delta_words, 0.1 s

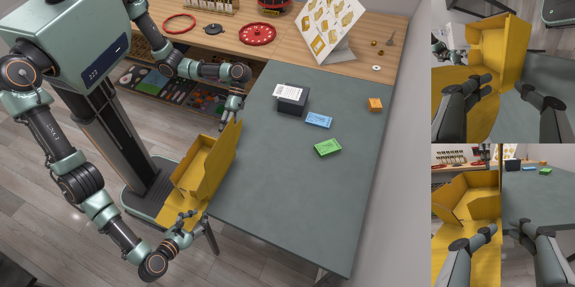R -162 900 350, 46 41 79, 86 0 -51, 18, tips 0 -18 146, 12 17 147, -12 17 147. L -52 846 663, -30 67 -68, 27 74 61, 38, tips 0 28 145, 12 -27 146, -12 -27 146. Base. Camera 1764, -9 81 58, 99 11 0

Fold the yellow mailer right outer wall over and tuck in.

R left 3 up 1 tipaway 0t500500500i500500500m500500500 L left 21 down 19 away 3 cw 4 open 1t500500500i500500500m500500500 B500500500
